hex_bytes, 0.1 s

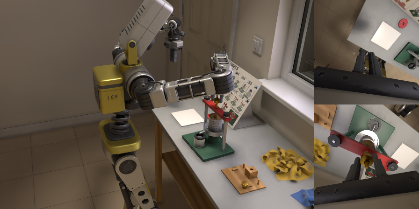R 285 809 1518, 1 100 0, -89 0 46, 31. L 88 752 1892, 0 100 0, 61 0 -79, 12. Base. Camera 1074, 0 48 88, 100 1 0

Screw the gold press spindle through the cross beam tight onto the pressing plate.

7FE802824800800800FFE800800800800800800E32800800800
